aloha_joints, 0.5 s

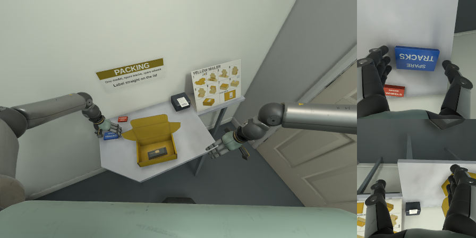R joints 95 59 -119 128 -53 -17 28, 424 -213 954, 18 20 -96, -55 83 7, 126, tips 0 -76 145, 23 74 146, 0 74 146, -23 74 147. L joints 74 49 -109 63 -58 4 27, 554 461 827, 0 0 -100, -19 98 0, 110, tips 0 65 145, 23 -63 147, 0 -63 147, -23 -63 147. Torso joints 846. Base. Head 1 53. Camera 130 2 1565, 60 1 -80, 2 -100 0
[1.300, 0.863, -1.897, 1.091, -1.011, 0.076, 0.472, 0.87, 0.000, 0.065, 0.145, 0.023, -0.063, 0.147, 0.000, -0.063, 0.147, -0.023, -0.063, 0.147, 1.652, 1.033, -2.084, 2.232, -0.918, -0.304, 0.494, 1.00, 0.000, -0.076, 0.145, 0.023, 0.074, 0.146, 0.000, 0.074, 0.146, -0.023, 0.074, 0.147, 0.846, 0.000, 0.000, 0.000, 0.021, 0.920]

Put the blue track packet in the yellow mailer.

[1.279, 0.850, -1.897, 1.070, -0.991, 0.075, 0.468, 0.81, 0.000, 0.059, 0.145, 0.023, -0.060, 0.147, 0.000, -0.060, 0.147, -0.023, -0.059, 0.147, 1.652, 1.033, -2.084, 2.232, -0.917, -0.304, 0.493, 1.00, 0.000, -0.076, 0.145, 0.023, 0.074, 0.146, 0.000, 0.074, 0.146, -0.023, 0.074, 0.147, 0.846, 0.000, 0.000, 0.000, 0.021, 0.920]
